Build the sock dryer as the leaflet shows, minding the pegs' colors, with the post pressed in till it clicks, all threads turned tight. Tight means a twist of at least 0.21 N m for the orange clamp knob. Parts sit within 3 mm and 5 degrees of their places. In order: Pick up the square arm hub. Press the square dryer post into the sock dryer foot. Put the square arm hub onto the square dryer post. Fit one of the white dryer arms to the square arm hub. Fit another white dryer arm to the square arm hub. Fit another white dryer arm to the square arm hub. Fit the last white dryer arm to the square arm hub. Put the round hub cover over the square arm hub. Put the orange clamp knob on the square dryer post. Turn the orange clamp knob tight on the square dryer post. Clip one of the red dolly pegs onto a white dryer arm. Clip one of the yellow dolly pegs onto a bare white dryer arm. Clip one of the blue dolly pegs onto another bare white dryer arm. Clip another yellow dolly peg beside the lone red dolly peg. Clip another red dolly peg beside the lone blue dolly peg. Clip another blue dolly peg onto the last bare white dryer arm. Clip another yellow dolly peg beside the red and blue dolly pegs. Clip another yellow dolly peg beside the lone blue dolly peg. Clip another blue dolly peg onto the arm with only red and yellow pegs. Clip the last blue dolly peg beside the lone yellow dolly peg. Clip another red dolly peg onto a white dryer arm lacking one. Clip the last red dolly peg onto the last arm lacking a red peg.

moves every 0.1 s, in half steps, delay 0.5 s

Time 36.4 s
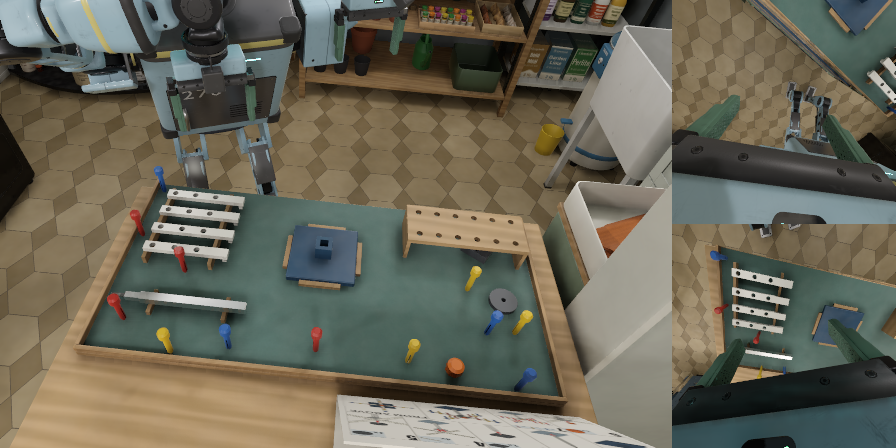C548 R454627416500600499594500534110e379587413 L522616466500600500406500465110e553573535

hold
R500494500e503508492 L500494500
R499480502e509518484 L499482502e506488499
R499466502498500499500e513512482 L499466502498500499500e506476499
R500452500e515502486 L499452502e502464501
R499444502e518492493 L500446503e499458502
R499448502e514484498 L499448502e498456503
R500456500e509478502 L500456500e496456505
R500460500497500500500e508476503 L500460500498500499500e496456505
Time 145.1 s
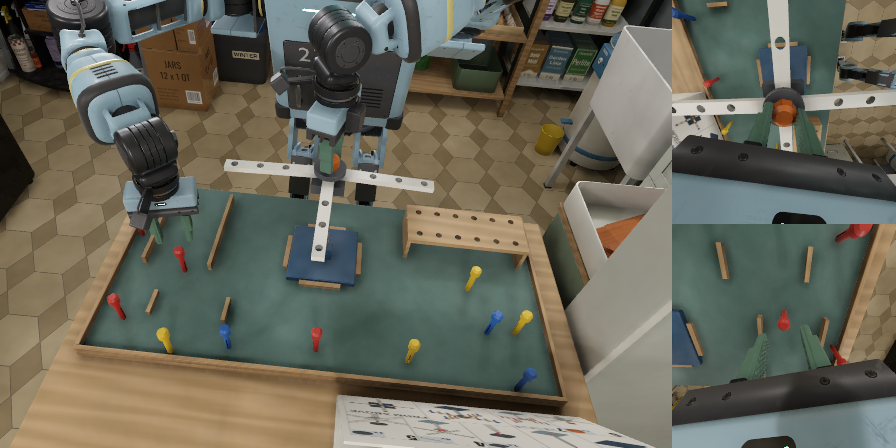C548 R435668382499600500402499481042e393601445 L506629395501600499539501592029e573556430

L502498501500610500500
L502498501500608500500e506520489
L503498500500608500500
L503498500500610500500
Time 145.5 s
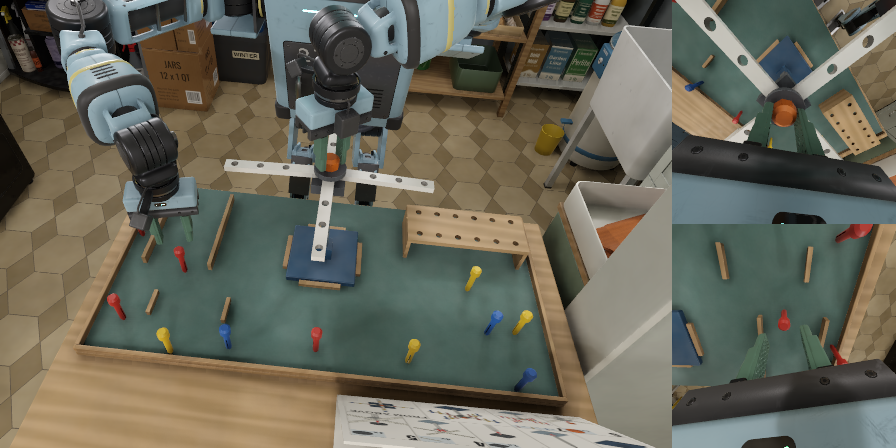C548 R435668382499600500402499481042e393602445 L506629395501600499589500546029e575561427

L503498500500608500500
L503498500500610500500e506520492
L503498500500610500500
L503498500500610500500
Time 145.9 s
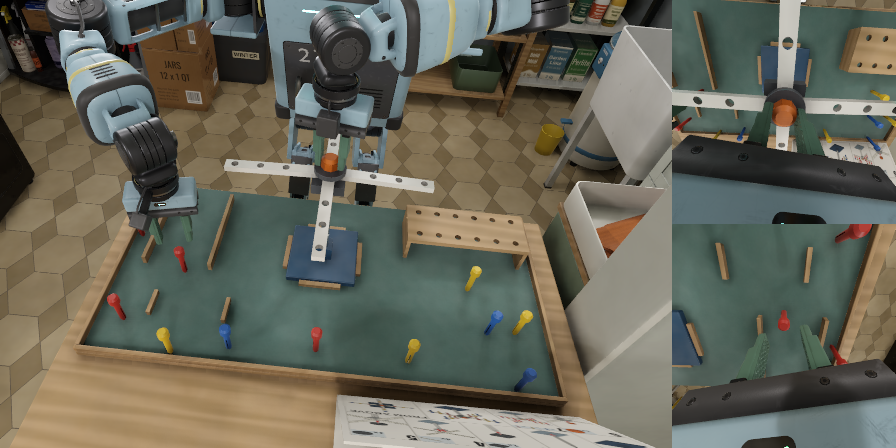C548 R435668382499600500402499481042e393602445 L506629395500600499594499467029e577567424

L504498498500608500500e504514495
L504498498500608500500
L504498498500608500500
L504498498500608500500
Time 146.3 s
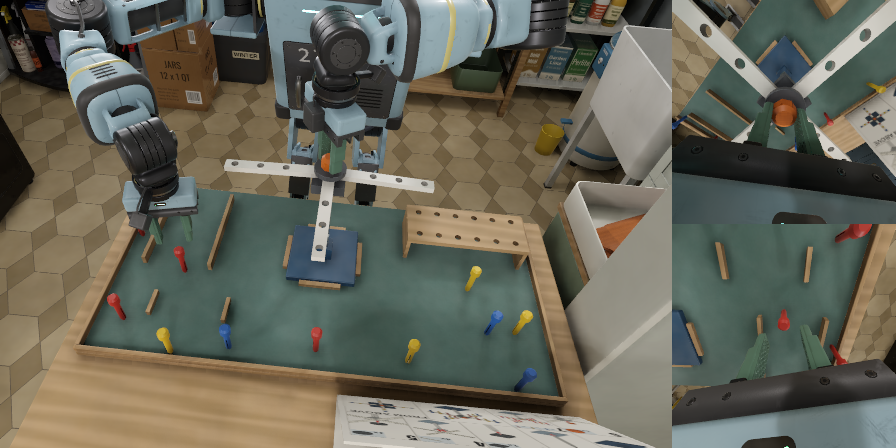C548 R435668382499600500402499481042e393602445 L506629395500600499540499408029e578572422

L504498498500608500500
L504498498500608500500e502510497
L502498497500610500500
L502498497500610500500
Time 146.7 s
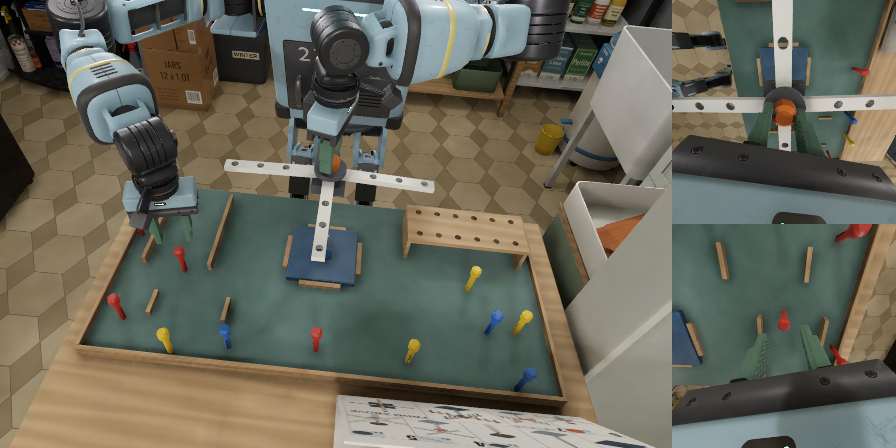C548 R435668382499600500402499481042e393601445 L506629395500600499460500409029e579576420

L502498497500610500500
L502498497500610500500
L502498497500608500500e501508498
L502498497500598500500
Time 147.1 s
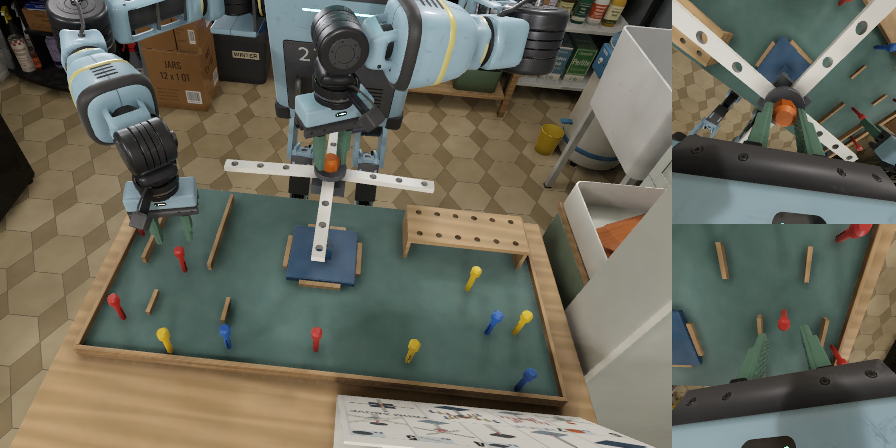C548 R435668382499600500402499481042e393601445 L506629395501600499406500467029e579580419

L502498497500584500500
L502498497500556500500
hold
L501498498500504500500
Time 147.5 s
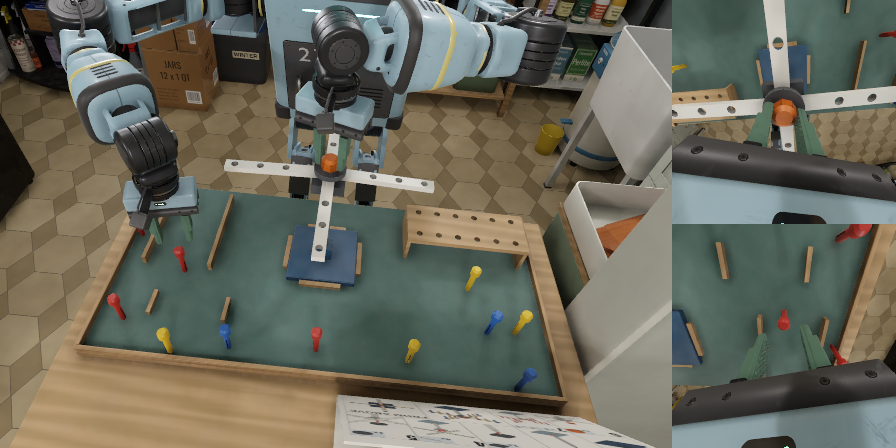C548 R435668382499600500402499481042e393601445 L506629395501600499412501547029e579584418

hold
L502498497500500500511
hold
hold
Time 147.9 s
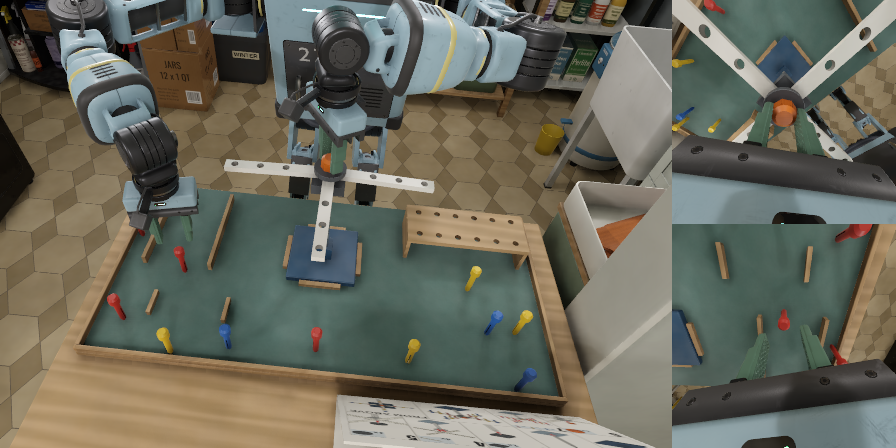C548 R435668382499600500402499481042e393601445 L506629395501600499455501589029e579585417

hold
L497500500500498500500
L497500500500476500500
L499500502500446500500
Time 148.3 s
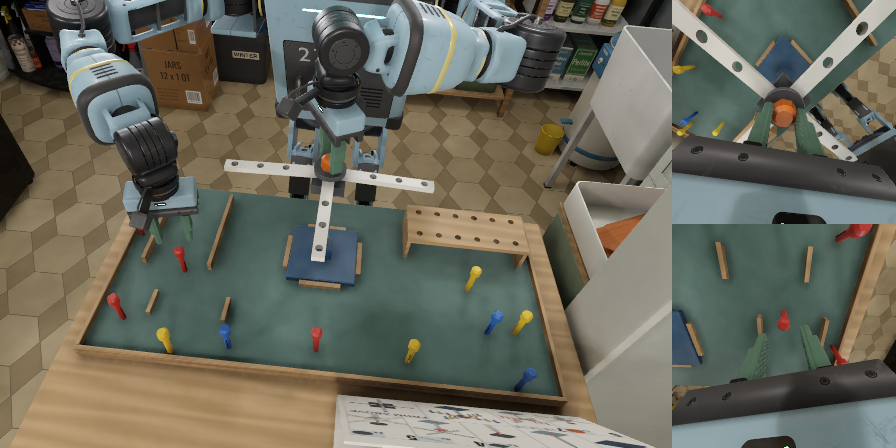C548 R435668382499600500402499481042e393601445 L506629395501600499457501590029e579585417

L502500501500418500500
L502500501500402500500e502482504
L500500500500394500500
L498498499500390500500
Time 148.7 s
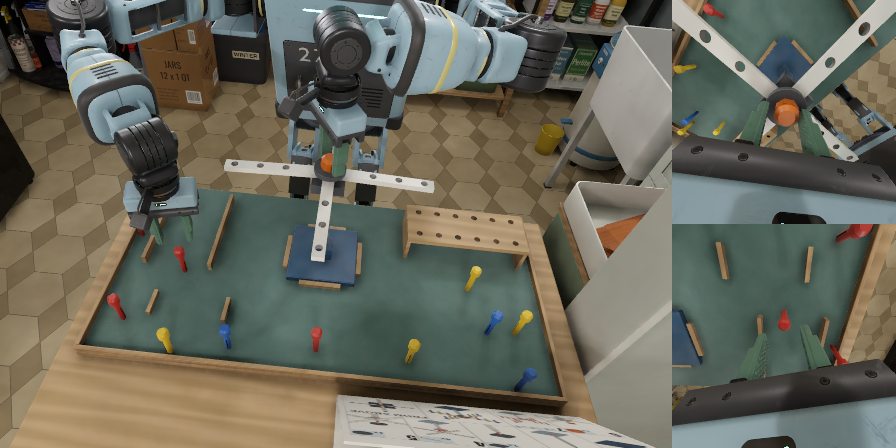C548 R435668382499600500402499481042e393601445 L506629395501600499456501590040e579585417

L499498502500390500500
L500500500500392500500
L500502500500390500500
L500500500500392500500e498480506
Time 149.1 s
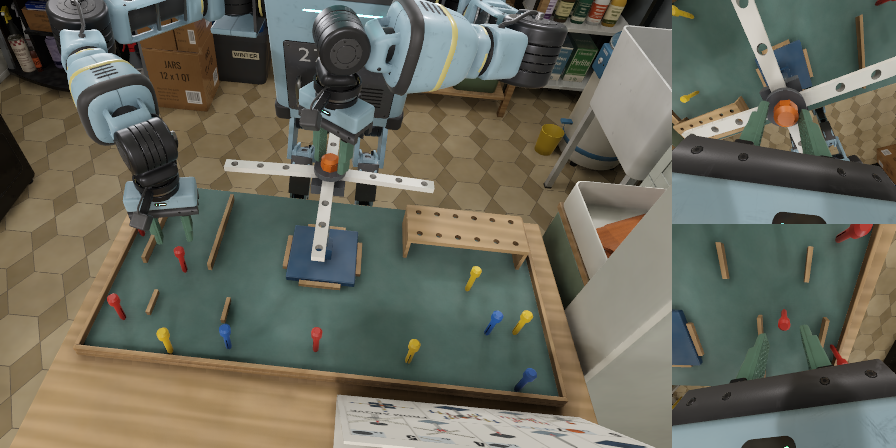C548 R435668382499600500402499481042e393602445 L506629395501600499415501553040e579583418

L500500500499390502500
L500498500499390502500
L500500500500390500500
L500500500500392500500e497478508
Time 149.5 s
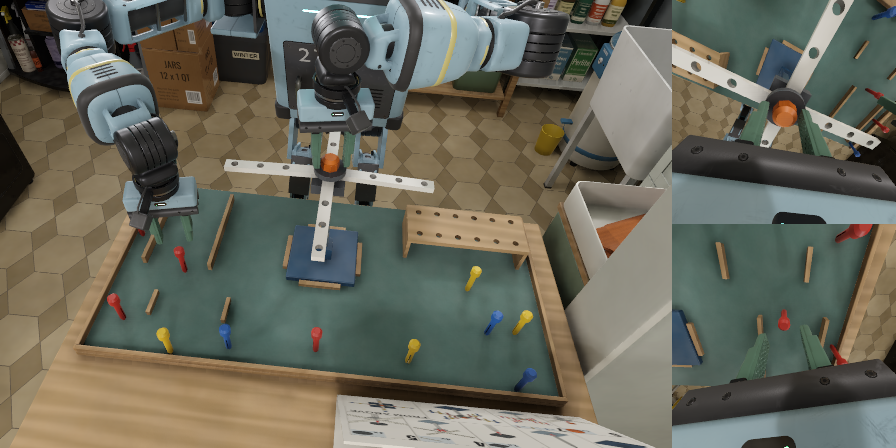C548 R435668382499600500402499481042e393602445 L506629395501600499403501474040e579580419

L499500502500390500500
L500500500500390500500
L500498500500390500500
L500500500500392500500
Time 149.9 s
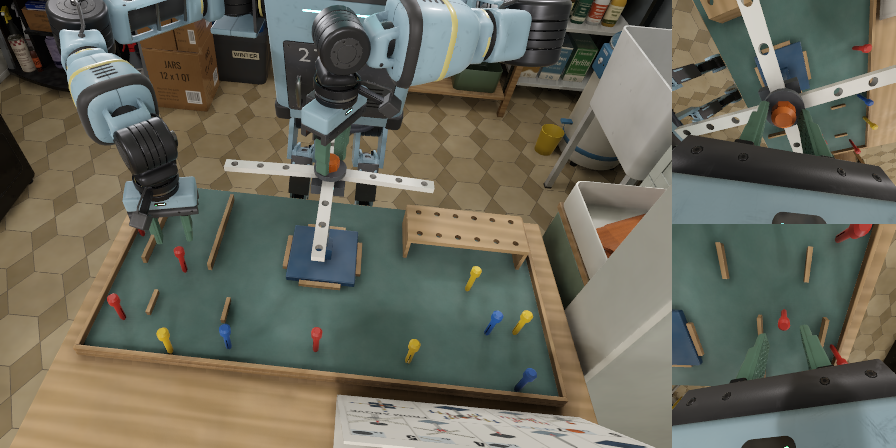C548 R435668382499600500402499481042e393602445 L506629395500600499453499412040e579577420

L500500500500392500500e496472512
L500500500499390502500
L500500500500390500500
L500502500500392500500
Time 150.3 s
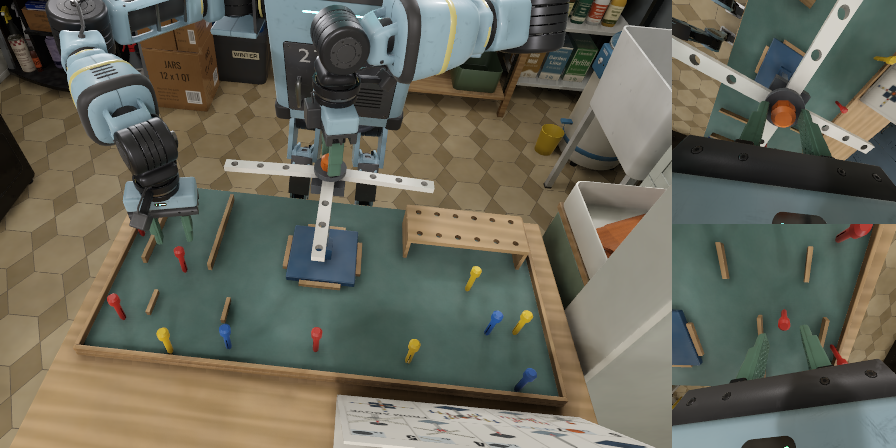C548 R435668382499600500402499481042e393602445 L506629395501600499533499405040e578572421

L498498499500392500500
L500500500500390500500
L500500500500390500500e487470518
L500500503500392500500
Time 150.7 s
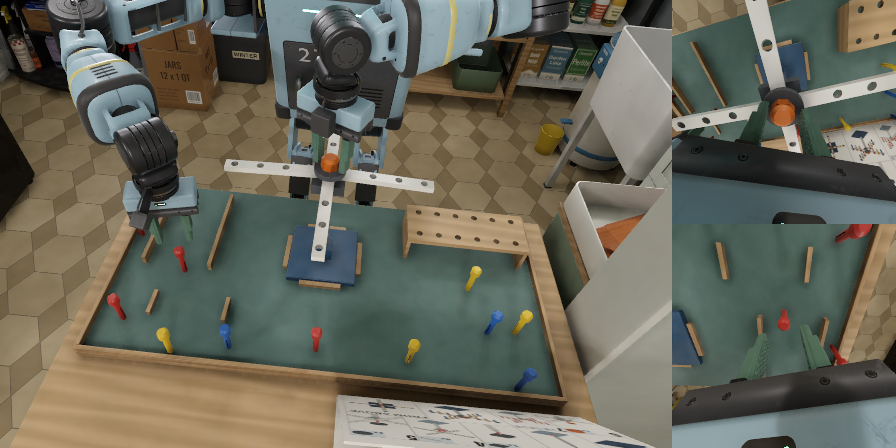C548 R435668382499600500402499481042e393601445 L506628395500600499591499459040e577567424

L499500502500400500500
L500500500500414500500
L500500500500444500500
L500500500500476500480
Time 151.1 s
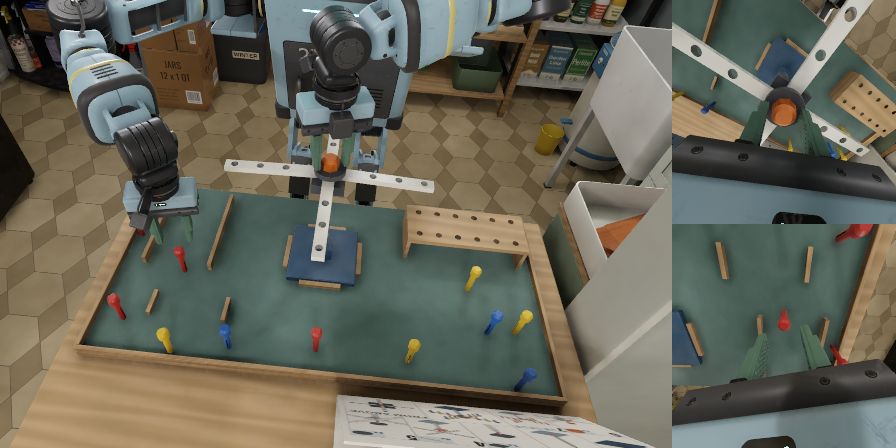C548 R435668382499600500402499481042e393602445 L506629394501600499592500539040e576563426

hold
hold
hold
L500500500500502500500
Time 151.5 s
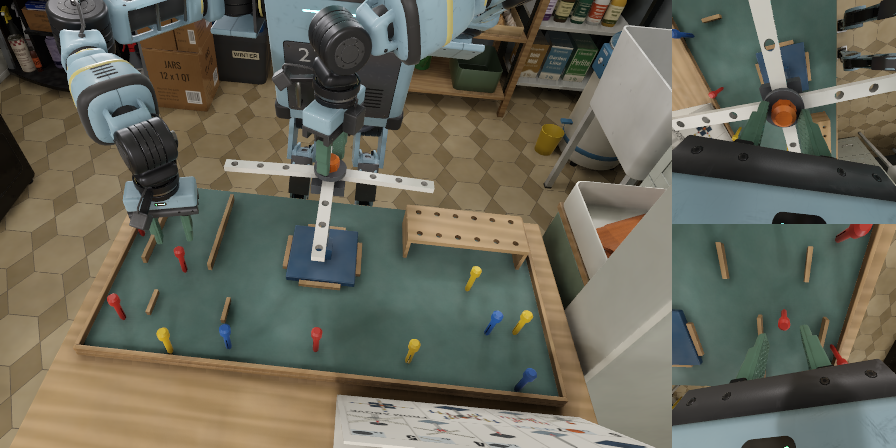C548 R435668382499600500402499481042e393602445 L506629395501600499542501591040e573557430

L500500500500524500500
L500500500500554500500
L500500500500582500500
L500500500500600500500
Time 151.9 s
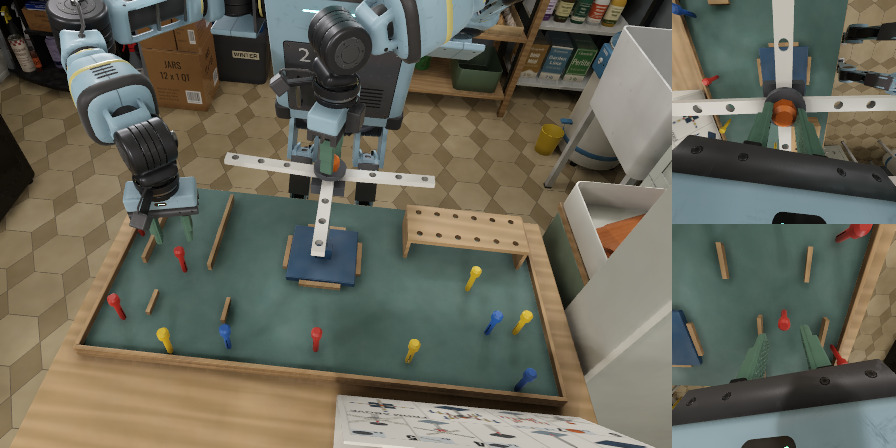C548 R435668382499600500402499481042e393602445 L506629395501600499532501595029e572556430

L500498500500606500500
L500498500500608500500e510522487
L502498501500608500500
L502498501500610500500
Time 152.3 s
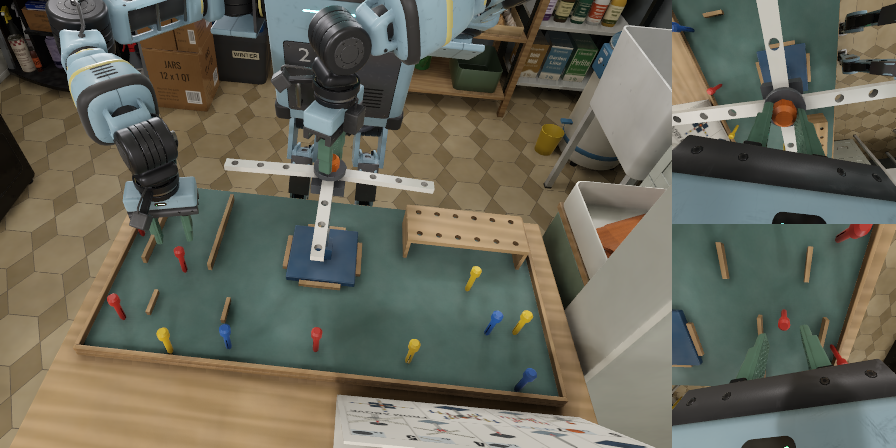C548 R435668382499600500402499481042e393602445 L506629395501600499550501587029e573558429

L503498500500610500500
L503498500500608500500e506518492
L503498500500610500500
L503498500500608500500
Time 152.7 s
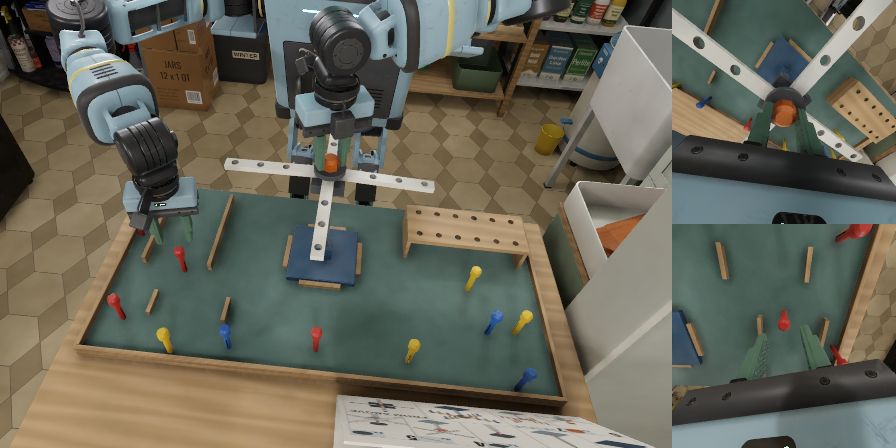C548 R435668382499600500402499481042e393602445 L506629395501600499596500527029e576563426

L503498500500608500500
L503498500500610500500
L503498500498610499500e502516494
L504498498498608499500
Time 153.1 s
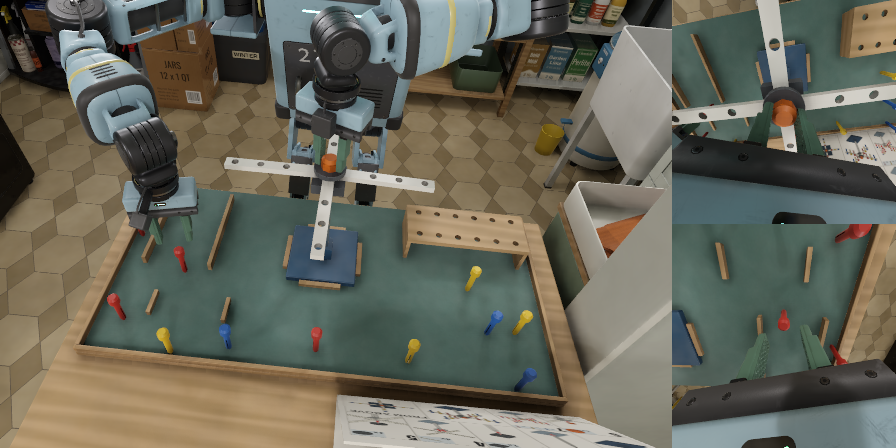C548 R435668382499600500402499481042e393602445 L506629395500600499585499448029e578569423

L504498498500610500500
L504498498498610499500
L504498498498610499500e502510497
L504498498500610500500
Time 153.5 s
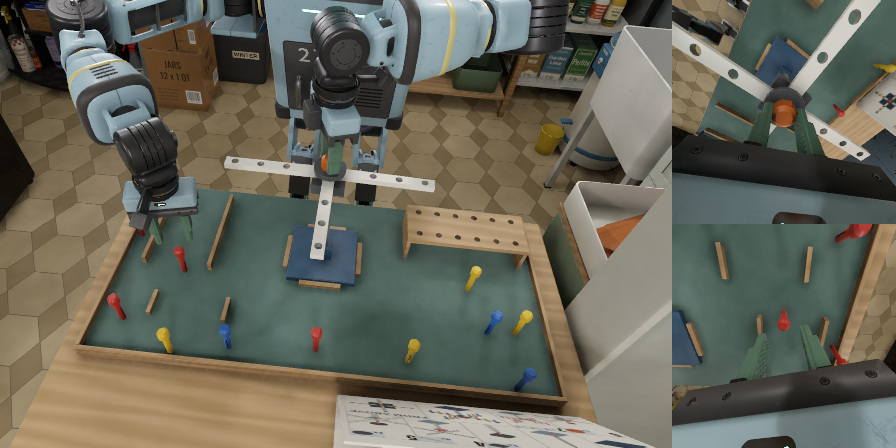C548 R435668382499600500402499481042e393602445 L506629395500600499520499402029e579574421

L504498498498610499500
L502498497498610499500
L502498497500608500500
L502498497499610502500e502510497
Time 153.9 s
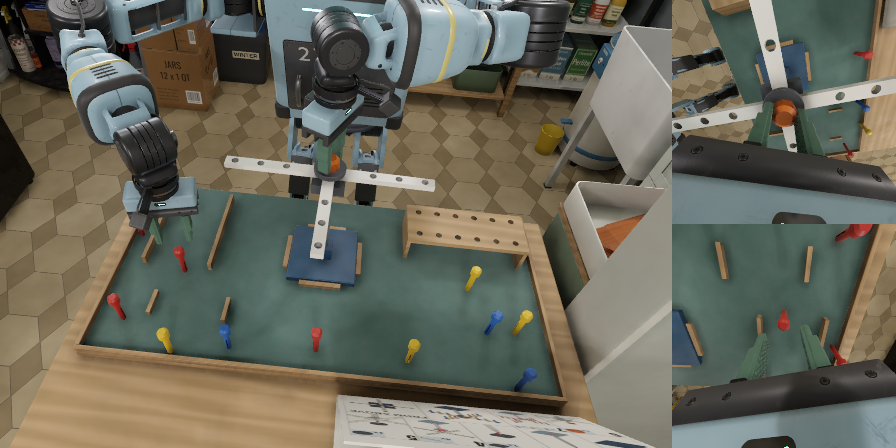C548 R435668382499600500402499481042e393601445 L506629395500600499442500418029e579578419

L502498497499602502500
L502498497500588500500
L502498497500558500500
L502498497499526502500
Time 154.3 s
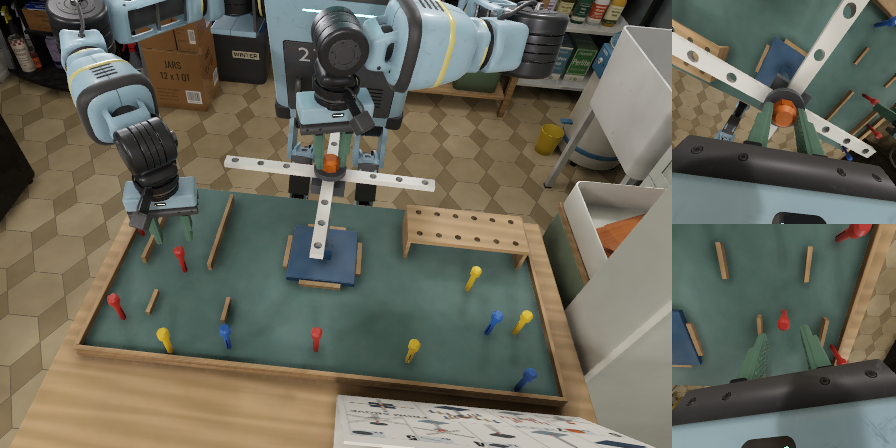C548 R435668382499600500402499481042e393601445 L506629395501600500401501486029e579581418

L502498497500510500500
L502498497500506500500
L502498497499506502500
L502498497499506502500
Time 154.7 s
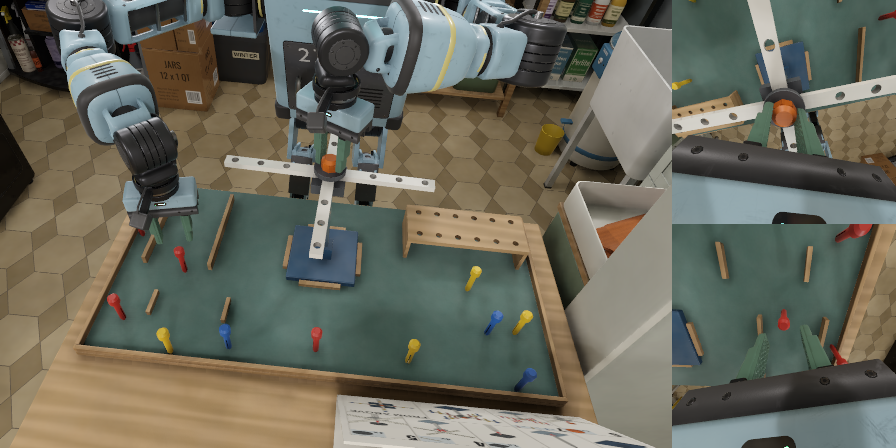C548 R435668382499600500402499481042e393602445 L506629395501600500418501557029e579584418

hold
hold
L501500498500500500500
hold
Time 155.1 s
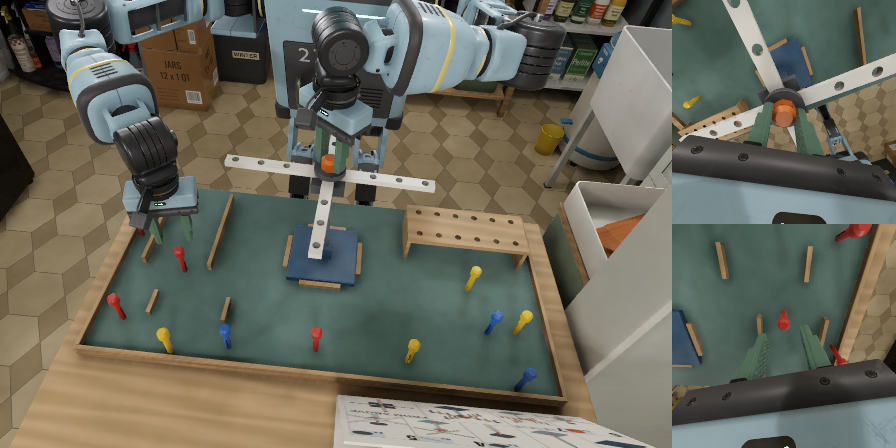C548 R435668382499600500402499481042e393602445 L506629395501600500425501566029e579585418

hold
hold
L500500500
hold
hold
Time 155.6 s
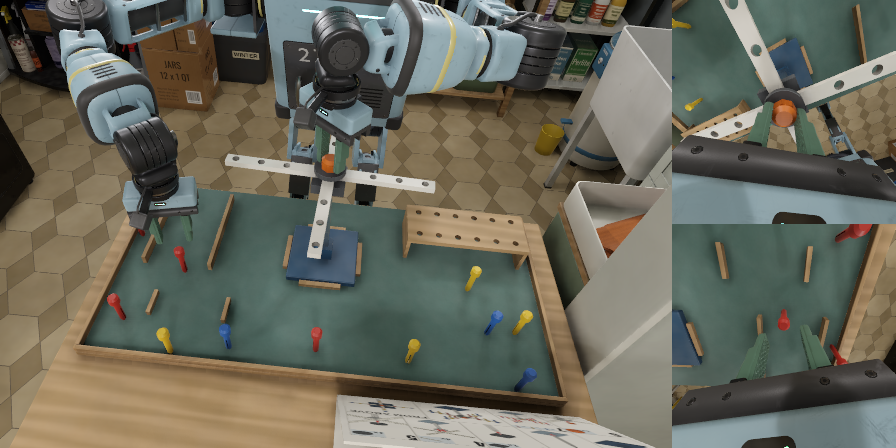C548 R435668382499600500402499481042e393602445 L506629395501600499427501568029e579585418

hold
L501500498500500500515
hold
L500500500
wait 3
R500514500
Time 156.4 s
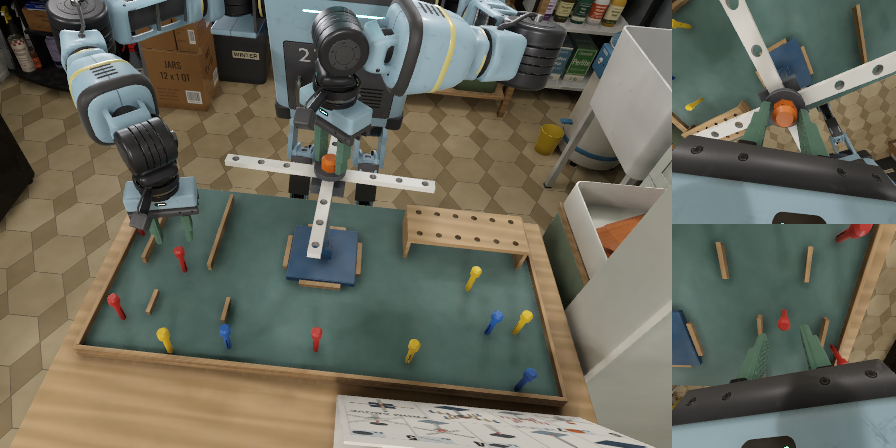C548 R435668382499600500402499481042e393602445 L506629395501600499427501568043e579585418

R500528500
R500532500
R500530500
R500530500
R500526500
R500516500
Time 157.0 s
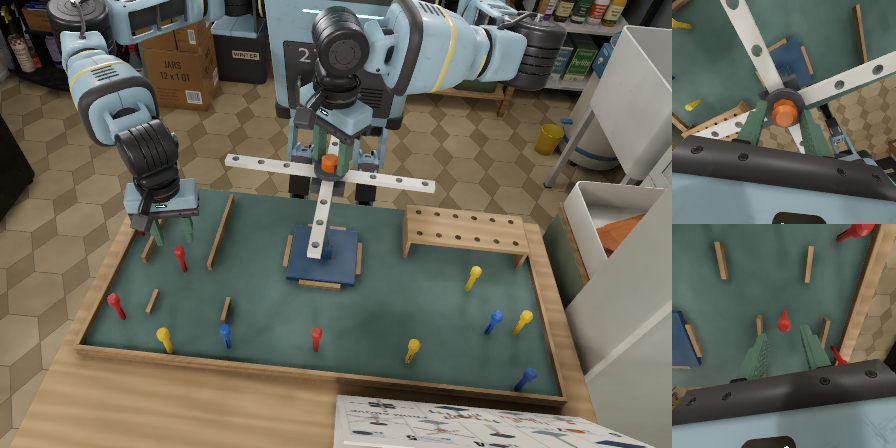C548 R435670382499600500402499481042e393602445 L506629395501600499427501568044e579585418

R500508500498502499467
hold
hold
R500500500
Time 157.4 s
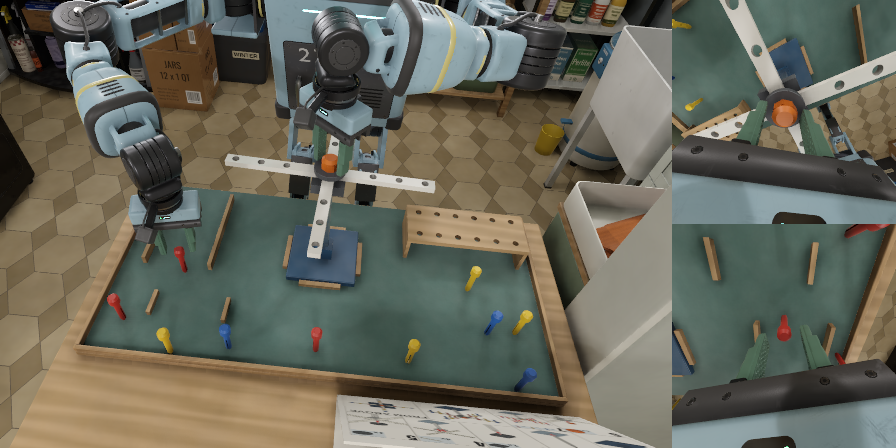C548 R435676382499600500402499481042e394605445 L506629395501600499427501568044e579585418

R500496500 L500496500
R500476500 L501474498
R500448500 L502452497499500502500
R500414500 L508442489499496502500
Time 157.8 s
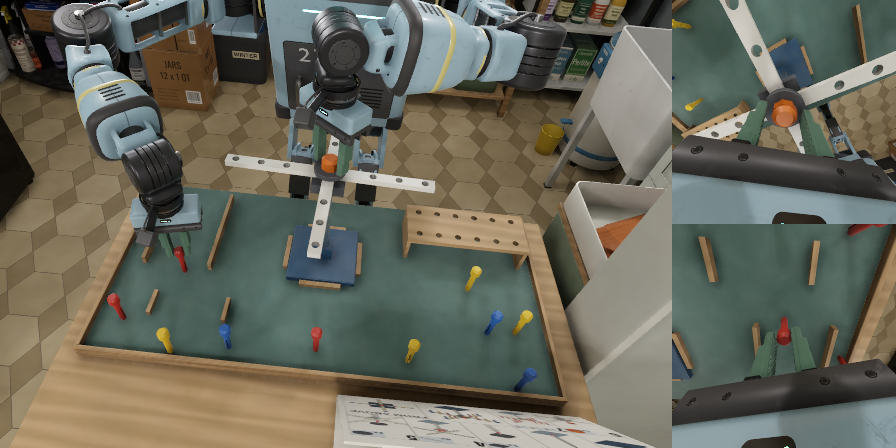C548 R435678382500600499402499481018e394607445 L506629395501600499427501568044e579585418

R503390502 L518448476496492502500
R508378503e502442504 L534484455495484504500
R514376505 L547526438494476505500
R524376508 L558554423492472507500
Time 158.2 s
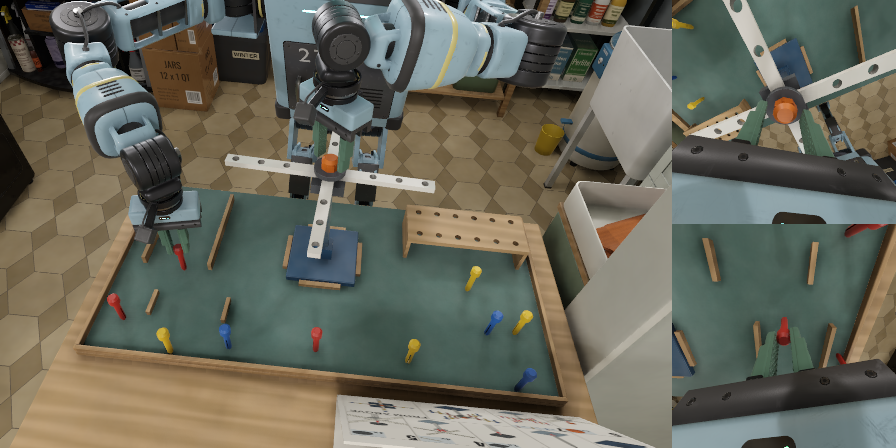C548 R435675382500600499402499481017e393606445 L506626395501600499427501568044e579584418

R532380514 L563564417490470507500
R544382521 L564568415488468506500
R560392527 L564568415488468506500
R576410535e537444490 L564570415488468506500
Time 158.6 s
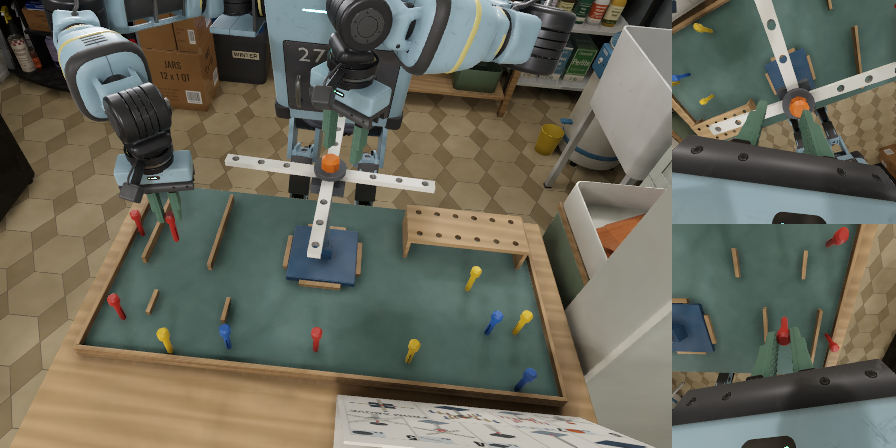C548 R436650383500600499402500482017e393596446 L511619388498600496421501561044e581580419

R590426540e542452487 L564572415488468503500
R593450543e546464482 L561576419488470503500
R588470539e544472485 L557576420488472503500
R569488532 L548584426490476503500
